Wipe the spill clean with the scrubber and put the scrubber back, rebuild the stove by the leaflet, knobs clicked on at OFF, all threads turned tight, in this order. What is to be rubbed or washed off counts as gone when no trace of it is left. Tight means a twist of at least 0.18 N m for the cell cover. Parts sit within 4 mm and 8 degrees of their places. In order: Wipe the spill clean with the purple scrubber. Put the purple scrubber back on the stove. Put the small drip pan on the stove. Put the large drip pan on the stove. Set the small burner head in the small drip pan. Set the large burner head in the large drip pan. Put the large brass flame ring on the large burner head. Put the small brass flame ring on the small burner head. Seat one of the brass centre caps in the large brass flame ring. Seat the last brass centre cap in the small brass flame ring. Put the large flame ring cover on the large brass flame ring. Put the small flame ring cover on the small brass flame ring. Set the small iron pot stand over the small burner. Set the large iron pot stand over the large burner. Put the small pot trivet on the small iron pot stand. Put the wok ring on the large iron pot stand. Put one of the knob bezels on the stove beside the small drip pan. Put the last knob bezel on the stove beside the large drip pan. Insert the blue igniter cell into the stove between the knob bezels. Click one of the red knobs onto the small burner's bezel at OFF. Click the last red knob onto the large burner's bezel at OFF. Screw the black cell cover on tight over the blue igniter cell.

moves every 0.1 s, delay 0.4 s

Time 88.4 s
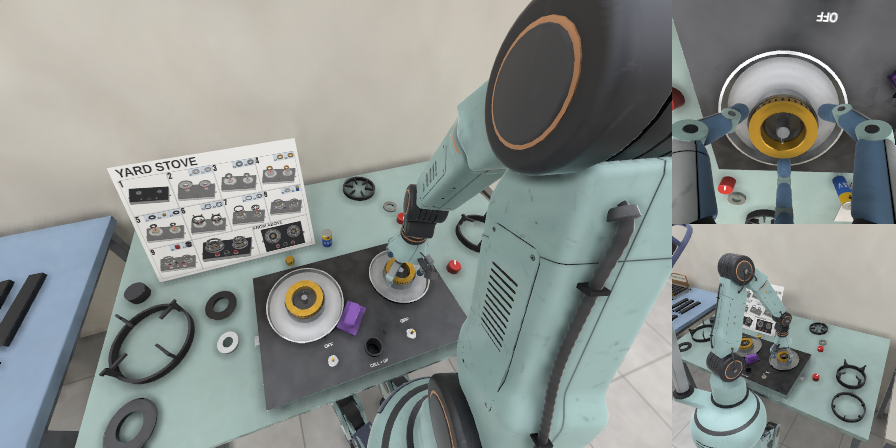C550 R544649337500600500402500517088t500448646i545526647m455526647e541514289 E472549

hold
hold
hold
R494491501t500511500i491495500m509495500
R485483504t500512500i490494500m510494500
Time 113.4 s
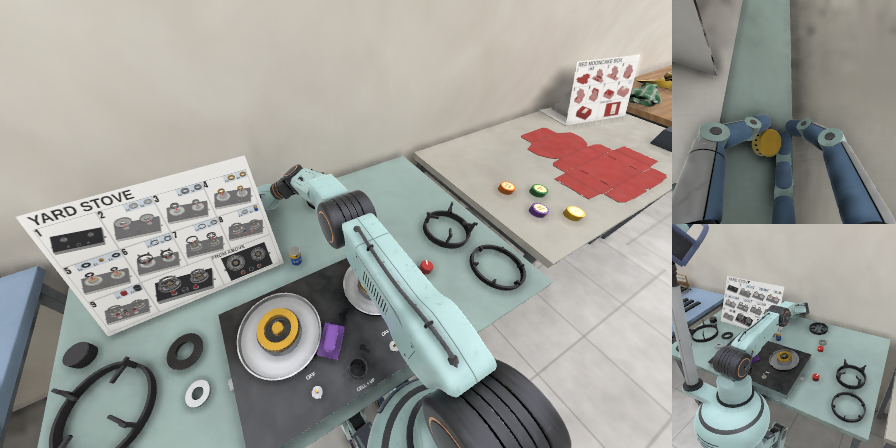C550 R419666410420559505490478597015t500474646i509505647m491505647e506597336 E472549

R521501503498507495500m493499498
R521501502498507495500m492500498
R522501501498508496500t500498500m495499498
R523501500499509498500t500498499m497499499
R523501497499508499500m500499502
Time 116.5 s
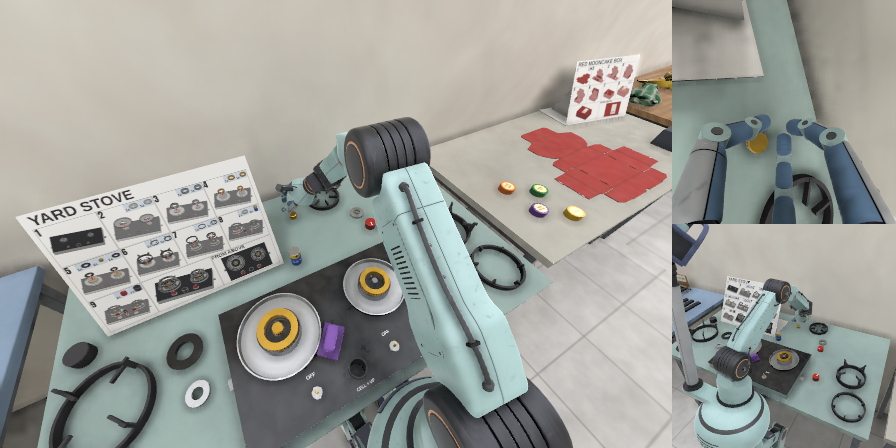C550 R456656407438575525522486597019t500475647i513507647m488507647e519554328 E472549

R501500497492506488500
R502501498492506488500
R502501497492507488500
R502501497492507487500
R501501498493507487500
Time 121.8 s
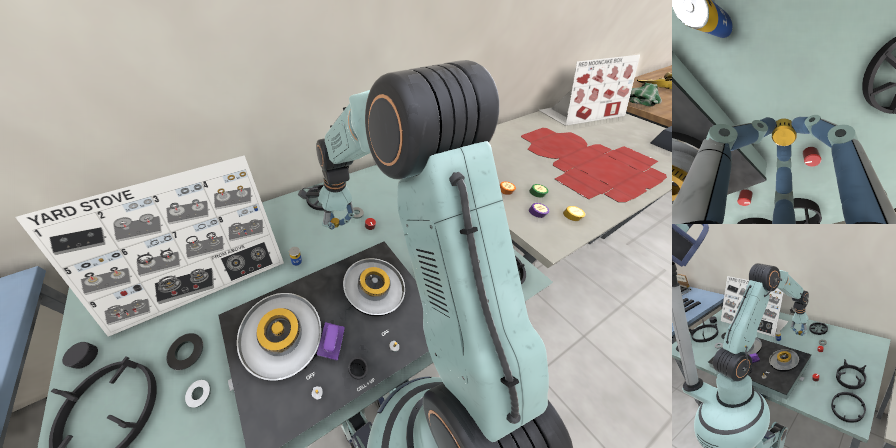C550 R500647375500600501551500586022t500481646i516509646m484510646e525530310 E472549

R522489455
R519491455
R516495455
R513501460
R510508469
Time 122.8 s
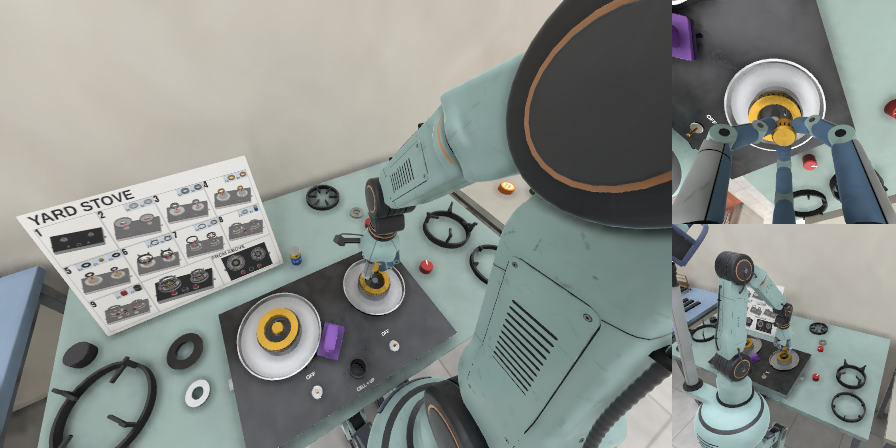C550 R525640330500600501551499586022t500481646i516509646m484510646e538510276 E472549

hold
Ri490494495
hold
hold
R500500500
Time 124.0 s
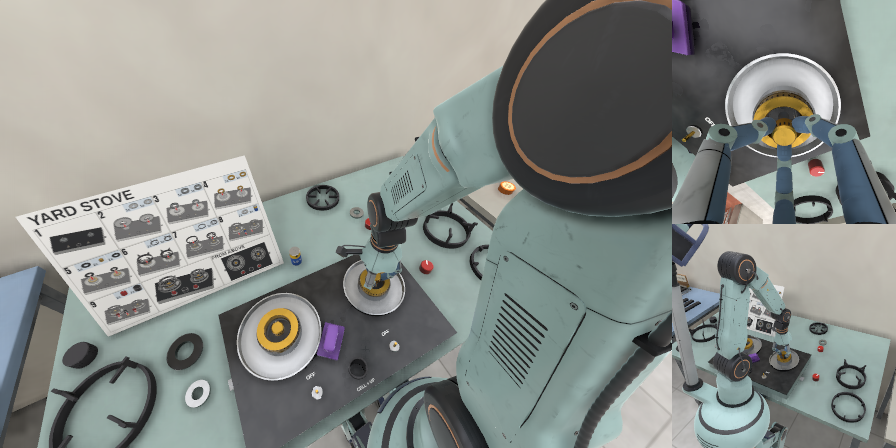C550 R526645328500600501550499587022t500481646i517509646m484510646e537511279 E472549

R500503500t500508497i489494495m509494496
R500499500t500510495i487492493m511492494
Rm512492494
hold
R500500500
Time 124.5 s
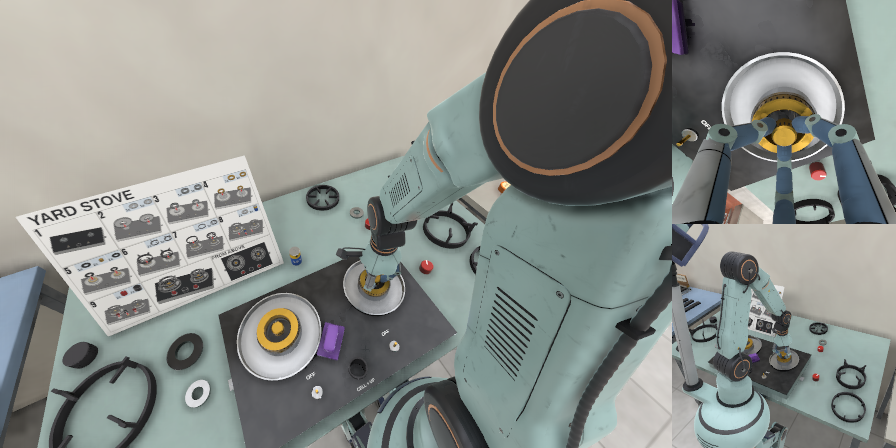C550 R526647328500600501550499586022t500481646i517509646m484510646e537512281 E472549

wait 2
Rt500507497i491495496m508495496
Rt500502499i498499499m502499499
Rt500498500i501501500m499501500
Rt500497500i503502500m497502500
Ri502501500
hold
R500499500i501501500m498501500
R500496499
R500492499t500499500i501501500
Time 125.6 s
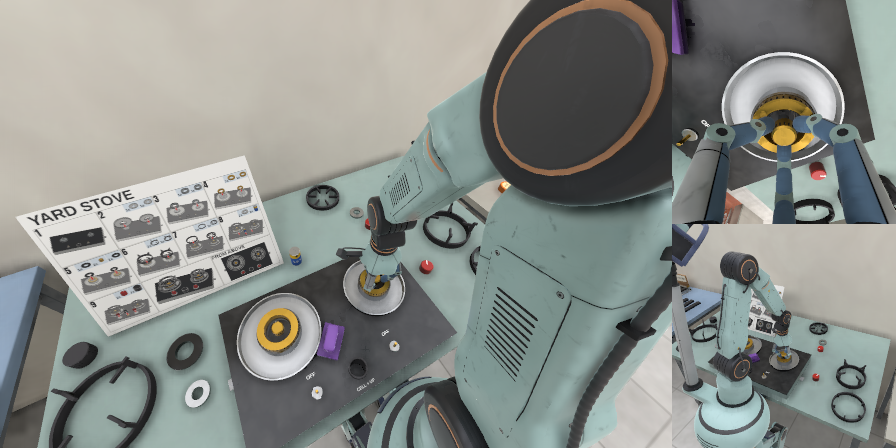C550 R526647328500600501550499586027t500478646i519510646m482511646e537511281 E472549

R500488500t500498501
R500487501i501501501m499500501
R500494500499500500500t500498501
hold
Rm499500500
R500501500
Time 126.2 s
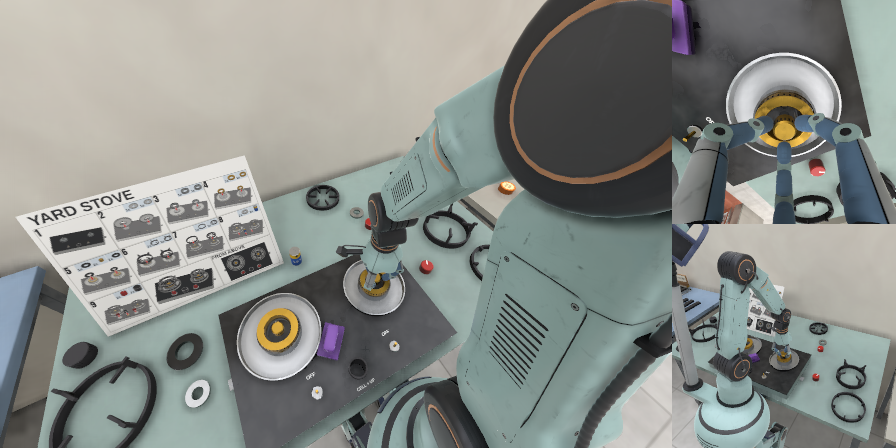C550 R526644328500600501550499586031t500477646i520511646m480512646e538510278 E472549

hold
hold
Rt500505500i495497500m504498500
hold
Rt500505500i495497500m504498500
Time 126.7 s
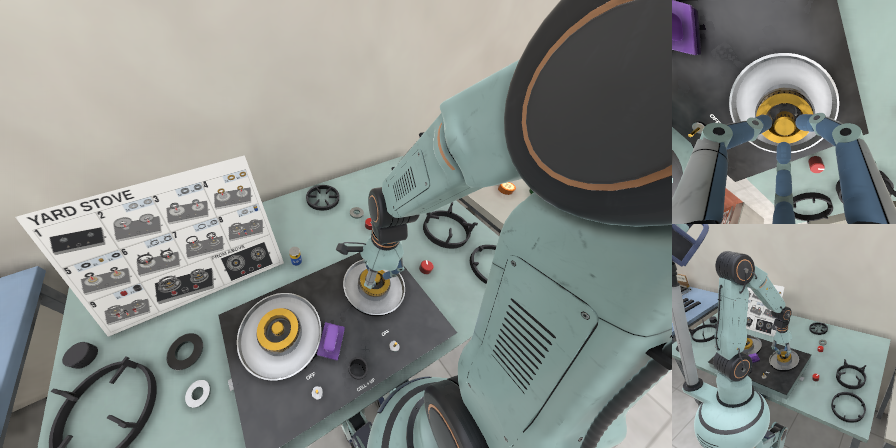C550 R526642328500600500550500586033t500475647i521512647m478512647e538510277 E472549

Rt500505500i495497500m505498500
Rt500505500i495497500m504498500
Rt500505500i495497500m504498500
Rt500505500i494497500m505497500
Rt500505500i499499499
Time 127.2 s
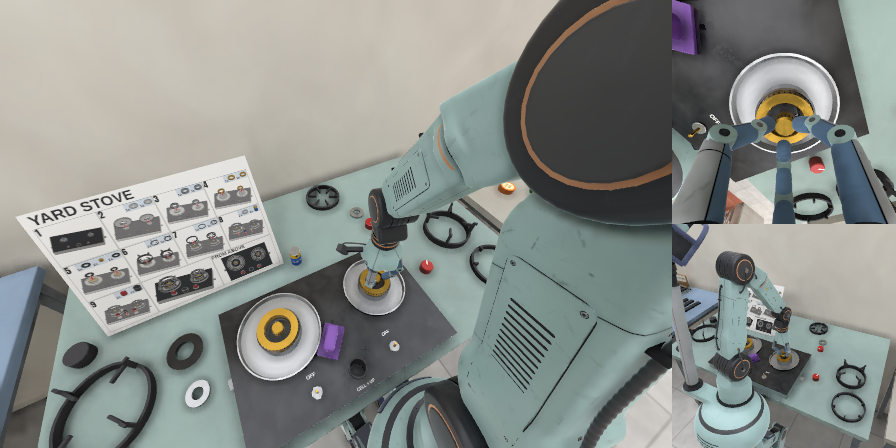C550 R526642328500600500550500586024t500480647i517509647m482510647e538510277 E472549

Rt500505500i499500499m505497500
Rt500505500m505497500
R500500500t500505500m501500500
Rt500505500m500500499
R499503500t500505497i492495496m509495495
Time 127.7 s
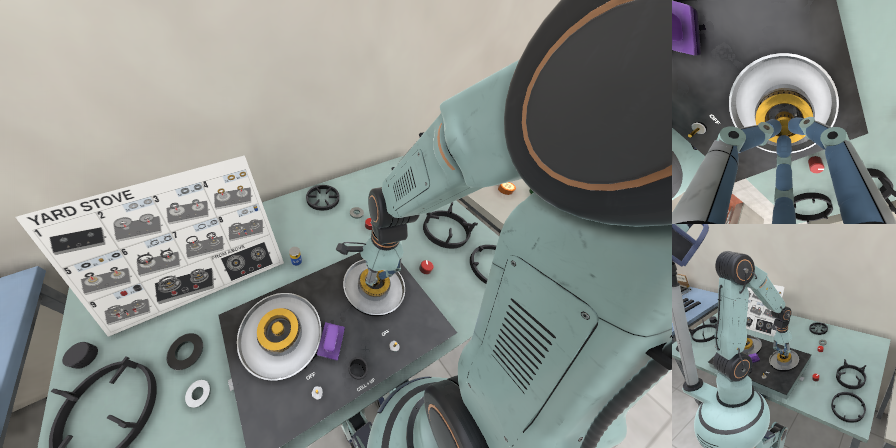C550 R526642328500600500550500586011t500488647i513507648m488507647e538510277 E472549

R500506500
R500507500
R499509500
R498511500
R498511500m506496498
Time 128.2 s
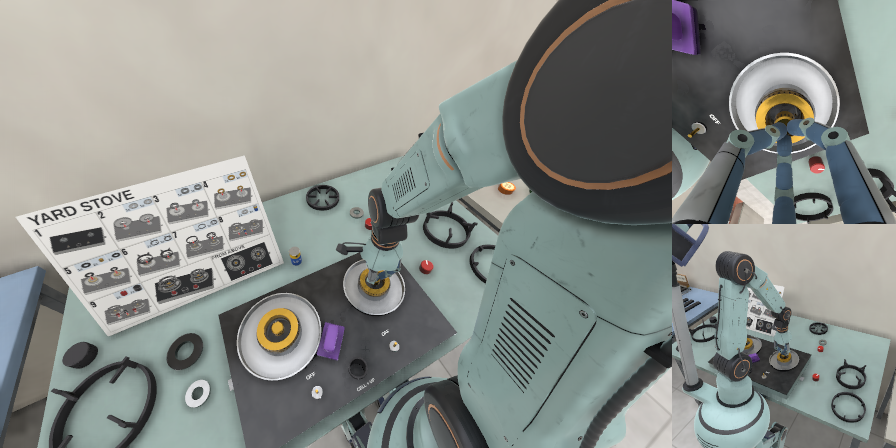C550 R526643328500600500550500586002t500496646i509506646m491506646e538510277 E472549

R498510500
R498511500
R498513500
R497514500
R497515500
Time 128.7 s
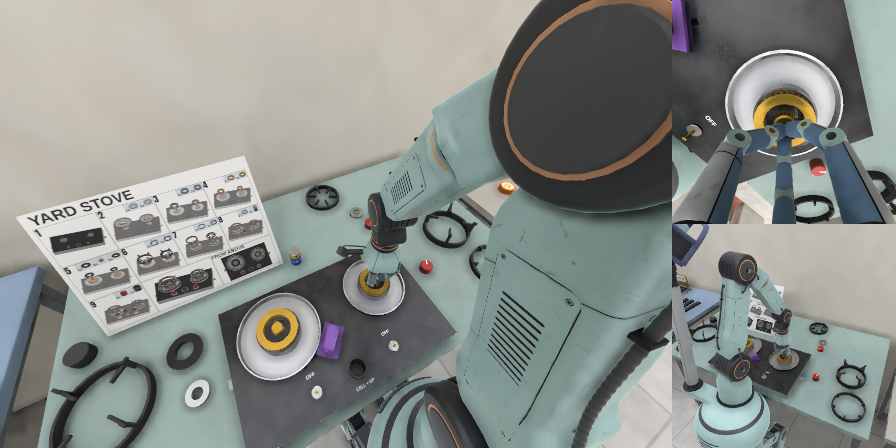C550 R526645328501600500550500586001t500495645i508505645m491505646e537511280 E472549

hold
R497516501
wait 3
E503504
E514522
E530547
E540564
E538559
hold
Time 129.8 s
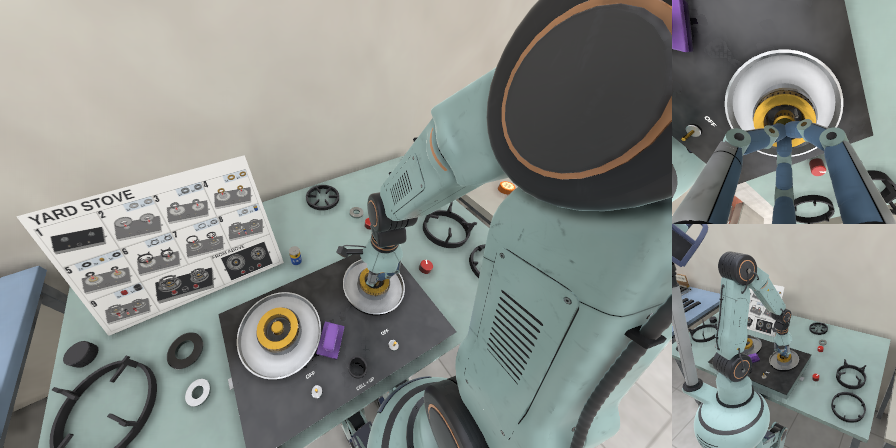C550 R526645329501600500551499586000t500495644i508505644m491506645e537511281 E472550

hold
hold
hold
Rt500501500i497498499
Ri498499499
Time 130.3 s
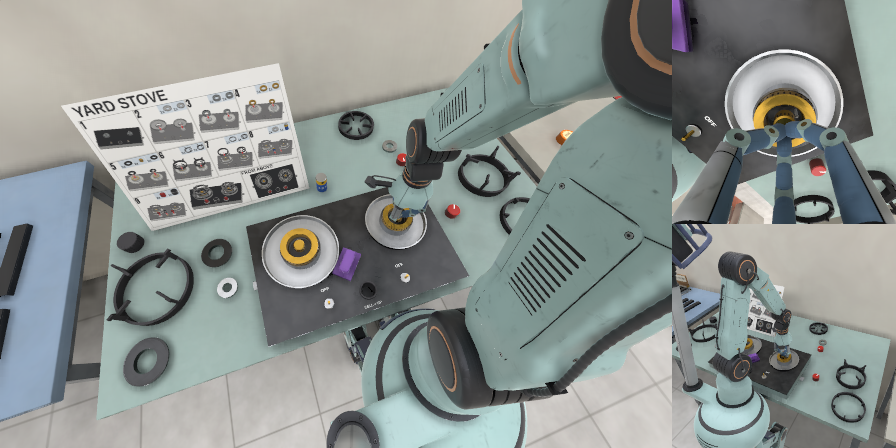C565 R542640327501600500564499577000t500495644i508505644m491506645e545506278 E482565

hold
R497511501t500497501i500501500m505497499
R497499501t500478505i516510504m488507504
R491487499500499501500t500452505i538522505m465520504
R476478494500498501500t500451502i545526502m455526501
R462479490500498500500t500461497
R454490489500497500500t500480497
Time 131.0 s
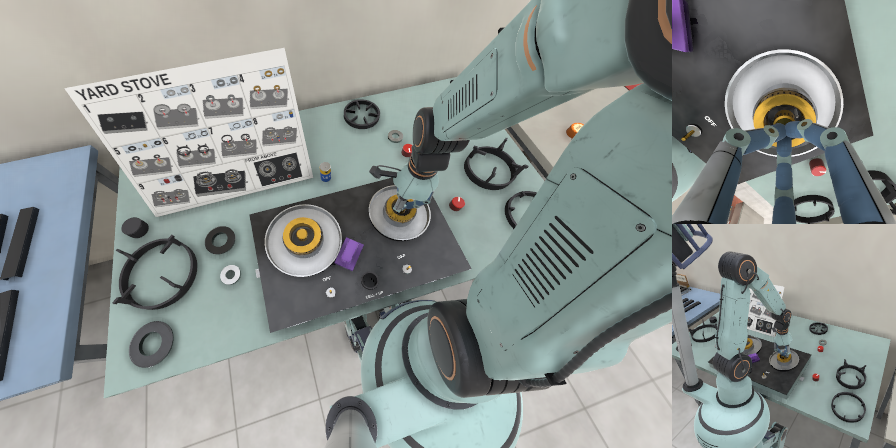C566 R544640327501600500565499576002t500494644i509505644m491506645e546506277 E483566

R449499488500497501500
R448503486500497501500t500498500i503501499m497502499
R448504484500497501500i501500499
R449504483500497501500
R450504483499497501500
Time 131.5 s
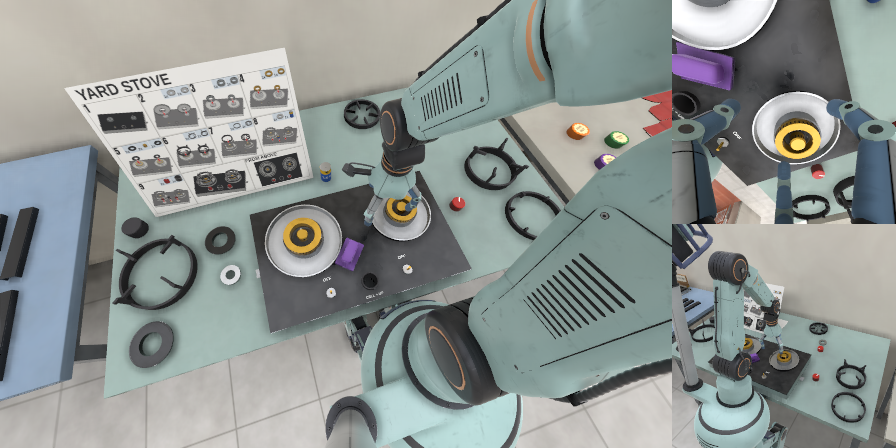C566 R526632322501600500562499578109t500437647i554532648m447531647e545503268 E483566

R449505482499497501500
R450505481500497501500
R450504480500497501500
R450504479500497501500
R451505478499497501500
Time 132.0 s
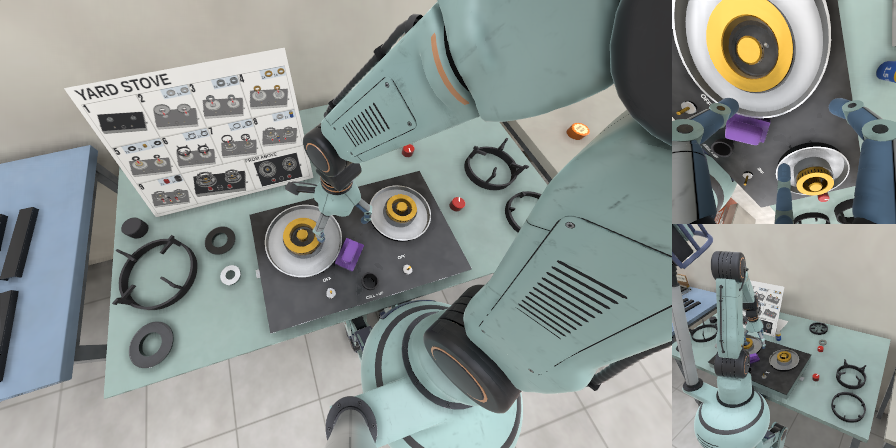C566 R498634313501600500558499582112t500436647i555532647m445532647e539505272 E483566

R451505477499497501500
R451504476500497501500
R452504475500497501500
R452505474499497501500
R454505474499497501500
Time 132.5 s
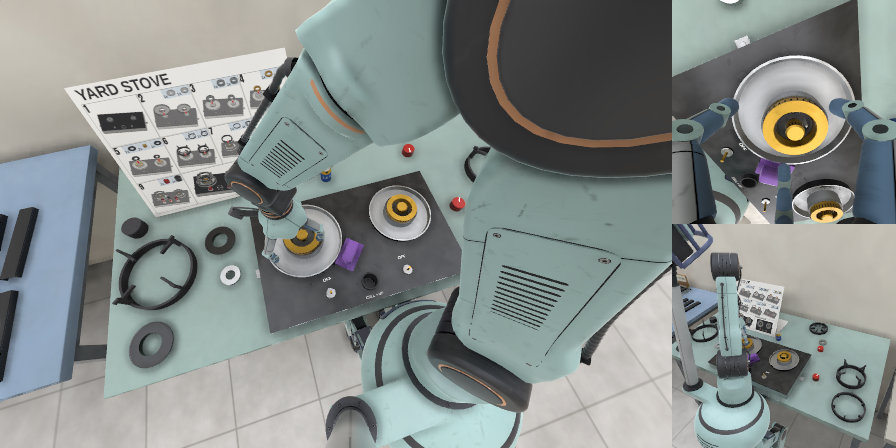C566 R471636301501600500553499585112t500436647i555532646m445532647e526509276 E483566

R454505473500497501500
R455504472500497501500
R455504471500497501500
R456504470500497501500
R456504469499497501500
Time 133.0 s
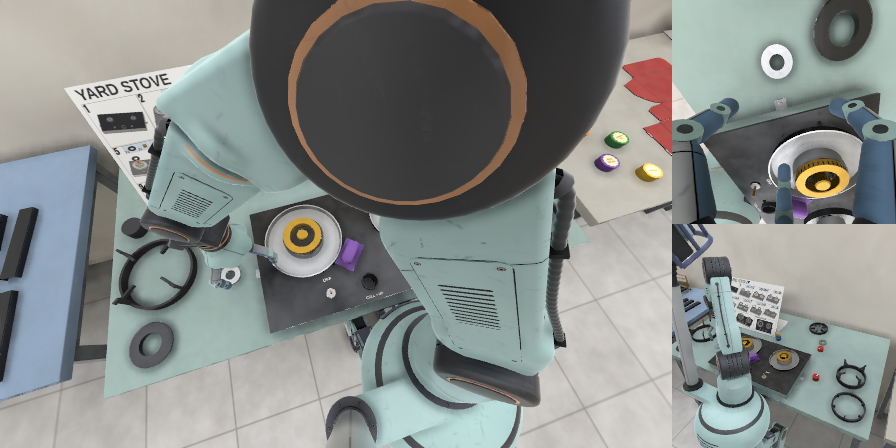C566 R445639286501600500548499588112t500436647i555532646m445532647e509516275 E483566

R457504468499497501500
R457505467500497501500
R458505466500497501500
R459506466500497500500
R461508466500497500500
